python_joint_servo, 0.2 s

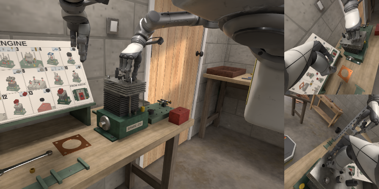R joints 90 49 -83 103 126 -48 -47, 581 -10 259, -2 8 -100, -24 97 8, 12, tips 15 31 134, 16 71 135, 7 47 81, -11 44 72. L joints 88 79 -79 129 77 -52 43, 595 193 351, 0 0 -100, -82 58 0, 11, tips 15 -31 134, 17 -70 136, 6 -47 80, -11 -43 71. Torso joints 692. Base. Camera 42 512 422, 64 -71 -29, -73 -68 6
right.servo_j([1.569, 0.861, -1.444, 1.795, 2.205, -0.842, -0.818])
right.gripper.move(0.012)
right.move_thumb(0.015, 0.031, 0.134)
right.move_index(0.016, 0.071, 0.135)
right.move_middle(0.007, 0.047, 0.081)
right.move_ring(-0.011, 0.044, 0.072)
left.servo_j([1.537, 1.371, -1.386, 2.252, 1.342, -0.906, 0.748])
left.gripper.move(0.011)
left.move_thumb(0.015, -0.031, 0.134)
left.move_index(0.017, -0.070, 0.136)
left.move_middle(0.006, -0.047, 0.080)
left.move_ring(-0.011, -0.043, 0.071)
torso.move(0.692)
base.move(0.000, 0.000, 0.000)

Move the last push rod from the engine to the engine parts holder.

right.servo_j([1.568, 0.861, -1.442, 1.793, 2.205, -0.845, -0.819])
right.gripper.move(0.006)
right.move_thumb(0.016, 0.034, 0.134)
right.move_index(0.017, 0.067, 0.135)
right.move_middle(0.007, 0.047, 0.080)
right.move_ring(-0.011, 0.043, 0.072)
left.move_thumb(0.016, -0.031, 0.135)
left.move_index(0.017, -0.069, 0.136)
